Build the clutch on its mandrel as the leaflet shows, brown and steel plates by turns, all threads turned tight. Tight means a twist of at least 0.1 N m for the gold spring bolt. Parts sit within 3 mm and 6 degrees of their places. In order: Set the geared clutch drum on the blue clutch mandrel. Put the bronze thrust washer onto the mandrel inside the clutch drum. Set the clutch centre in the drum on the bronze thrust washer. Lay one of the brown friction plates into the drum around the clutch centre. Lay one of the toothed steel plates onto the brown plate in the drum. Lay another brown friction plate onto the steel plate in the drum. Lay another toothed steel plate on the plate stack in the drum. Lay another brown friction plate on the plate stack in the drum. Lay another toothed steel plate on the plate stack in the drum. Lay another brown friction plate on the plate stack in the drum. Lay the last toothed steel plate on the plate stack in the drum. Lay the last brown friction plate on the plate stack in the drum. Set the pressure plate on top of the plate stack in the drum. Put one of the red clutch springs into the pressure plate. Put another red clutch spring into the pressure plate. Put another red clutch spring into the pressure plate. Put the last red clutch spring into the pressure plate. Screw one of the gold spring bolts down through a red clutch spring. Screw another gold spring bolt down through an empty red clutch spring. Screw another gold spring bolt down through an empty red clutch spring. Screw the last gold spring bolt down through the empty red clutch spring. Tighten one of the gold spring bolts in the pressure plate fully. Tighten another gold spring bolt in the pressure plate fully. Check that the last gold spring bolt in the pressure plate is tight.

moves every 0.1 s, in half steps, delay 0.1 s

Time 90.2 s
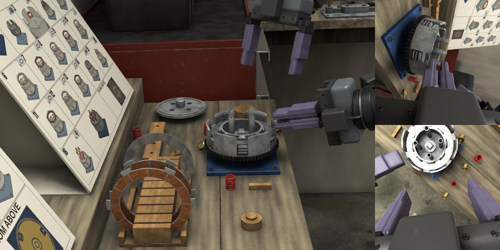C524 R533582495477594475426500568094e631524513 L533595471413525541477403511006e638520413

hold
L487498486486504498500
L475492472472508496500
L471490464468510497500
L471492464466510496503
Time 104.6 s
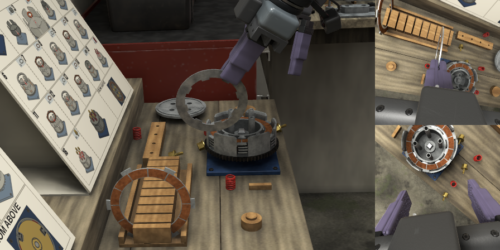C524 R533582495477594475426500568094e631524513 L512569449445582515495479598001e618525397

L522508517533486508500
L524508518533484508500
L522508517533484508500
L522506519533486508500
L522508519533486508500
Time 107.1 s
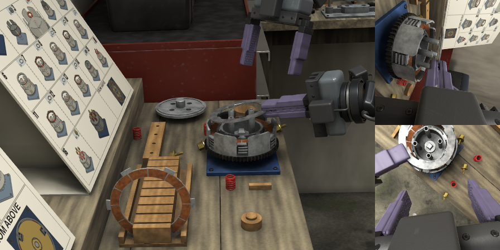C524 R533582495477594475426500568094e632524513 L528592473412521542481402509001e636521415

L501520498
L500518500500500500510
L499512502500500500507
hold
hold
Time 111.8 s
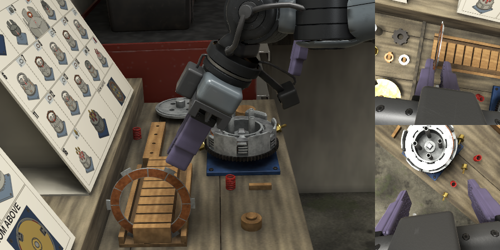C524 R533582495477594475426500568094e632524513 L492585416450587502504500600015e603522382

L485526500
L483530501
L485528502
L491516502
hold
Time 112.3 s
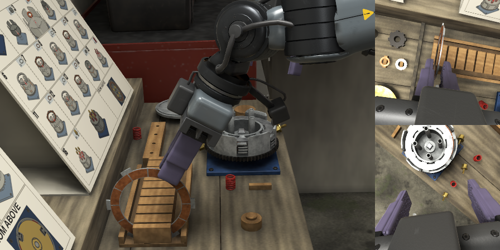C524 R533582495477594475426500568094e632524513 L489591416450587502504500600015e598522384

hold
L500500500500500500485
hold
hold
hold
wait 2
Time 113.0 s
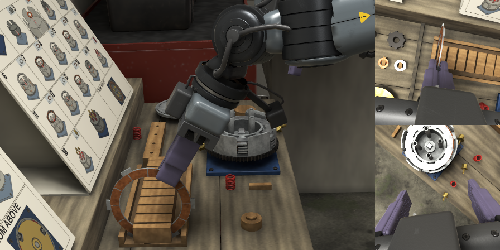C524 R533582495477594475426500568094e632524513 L489592416450587502504500600002e598522384

L502494501
L506462500
L517430499
L536422498
L553428497502498501500
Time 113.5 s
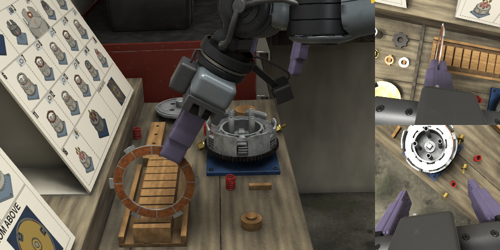C524 R533582495477594475426500568094e631524513 L491581416450587502504500600002e601522382

L563440500504498501500
L565454505508498502500
L558470515516496503500
L545486526522492502500
L532498534528490504500e553502539
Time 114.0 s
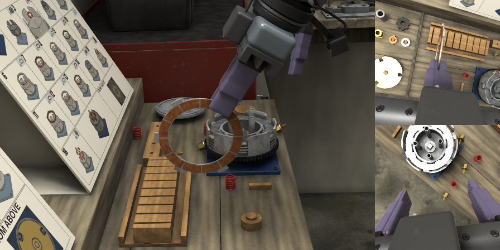C524 R533582495477594475426500568094e631524513 L508568418448585509501490600002e619523381

L524506538532488505500e550502544
L524510538534488506500e549500552
L524508540534488506500
L524508540534488506500
L524508540534488506500
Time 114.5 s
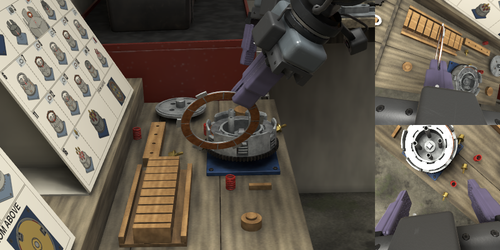C524 R533582495477594475426500568094e631524513 L515570429442577528491460591002e633523394

L524508540534488506500
L522508540534488506500
L521510544534488506500
L519512547534490506500
L516516551534488506500
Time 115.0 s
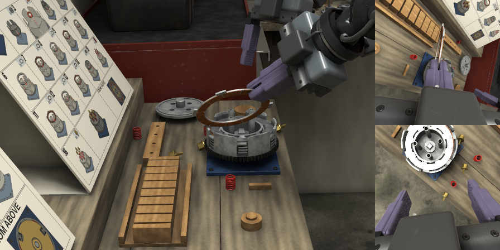C524 R533582495477594475426500568094e631524513 L521572441434562543485433572002e643520403

L515520555534488506500
L514522560534488506500
L513522562534488506500e500496521
L513524562534490506500e494500507
L512524560532488505500e487504502
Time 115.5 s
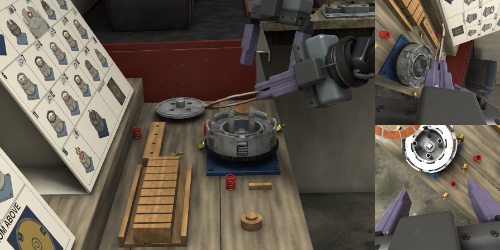C524 R533582495477594475426500568094e632524513 L525578457426542552482412545002e645518412

L512524560532488505500e482506505
L513528556532490505500e476508505
L509536540532490505500e465512500
L506540523528490504500e458512500
L503526509516494503500
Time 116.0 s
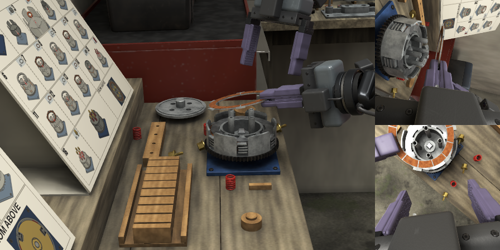C524 R533582495477594475426500568094e632524513 L528587471418521554484402514002e639520413

hold
hold
hold
L498510499
L498520499
L498520499
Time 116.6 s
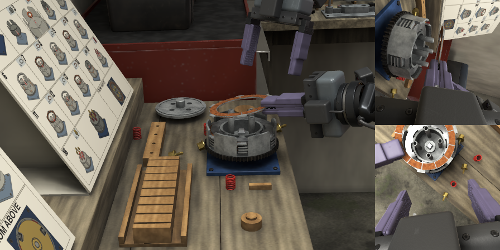C524 R533582495477594475426500568094e632524513 L528589472417518553484402510002e635521413

L500520500
L501520502
L499518502499500502510
L500512500500500500506
hold
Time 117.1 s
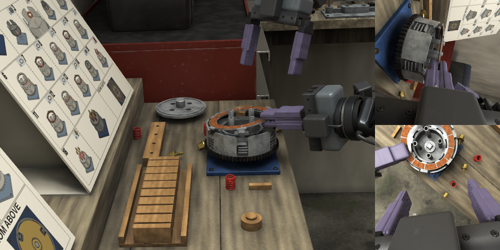C524 R533582495477594475426500568094e632524513 L528595472417518553485402510002e629522413

hold
hold
hold
L502500499
L518496489
L531494480
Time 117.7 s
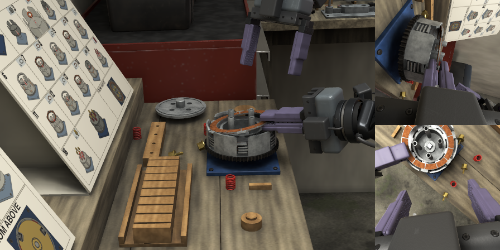C524 R533582495477594475426500568094e632524513 L528596471417518553485402510006e629522413

L525496485
hold
hold
hold
hold
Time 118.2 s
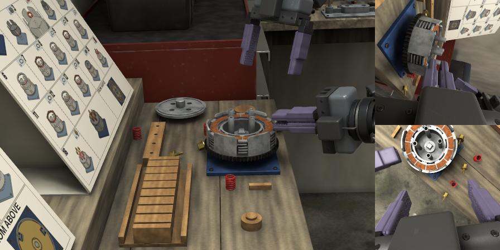C524 R533582495477594475426500568094e631524513 L532595469417518553485402510006e634522411

hold
L500500500461510526500
L501500496428518546503
L505500485435516529500
L508500473455510503504
L510500465464506489500
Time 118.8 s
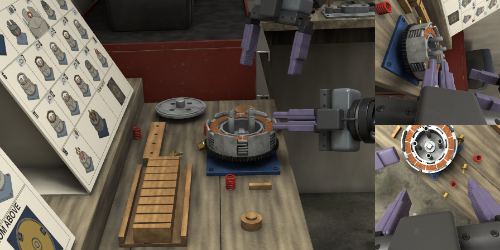C524 R533582495477594475426500568094e632524513 L533595467419522554507412546006e636522406

L510498465466506488500
L512498466466508488500
L510498465467508486504
L511498464467506484500
L511498464467506484500
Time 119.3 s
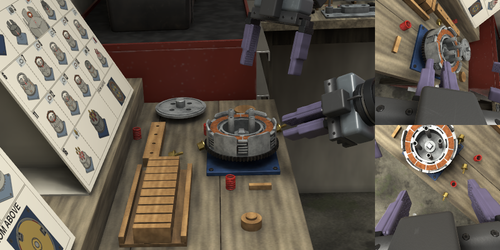C524 R533582495477594475426500568094e631524513 L535594459425545549503429571014e645519399

L511500464467506484500
L509500461469506485503
L511498462470508483500
L512496460468508480500
L512496458471508479500
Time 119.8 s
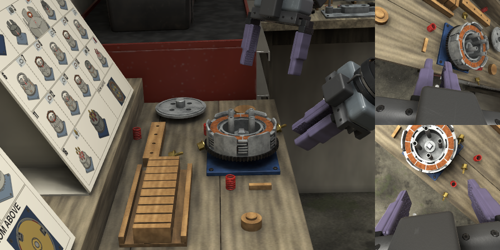C524 R533582495477594475426500568094e631524513 L539594447438571534499457590017e649518395

L512498458471510479505
L513498456471510477500
L511496455473510478500
L511496455476512476500
L514496454478514475504
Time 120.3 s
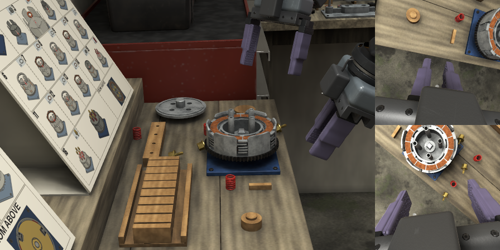C524 R533582495477594475426500568094e632524513 L543593435458589516502483599022e645519390

L514494454481516473500
L512494451483518474500
L512494451485518473500
L514494454488520471504
L511492455491522472500
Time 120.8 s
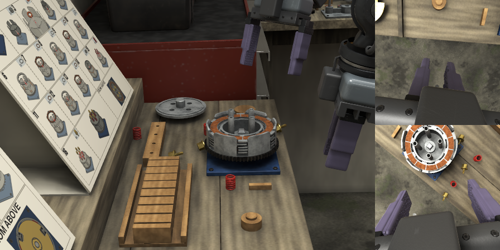C524 R533582495477594475426500568094e632524513 L546591422483598504516499599026e639521388

L511492457493522475500
L508496473496514484500
hold
hold
L500500500
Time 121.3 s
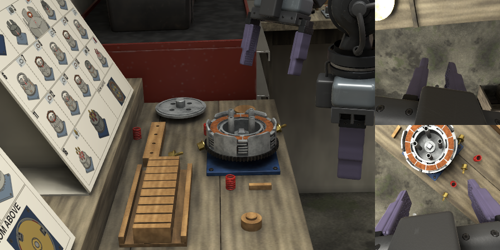C524 R533582495477594475426500568094e632524513 L549590413501600501530499595030e636522395

B501500500
B508496500
B522489500
B535482500
B543479500
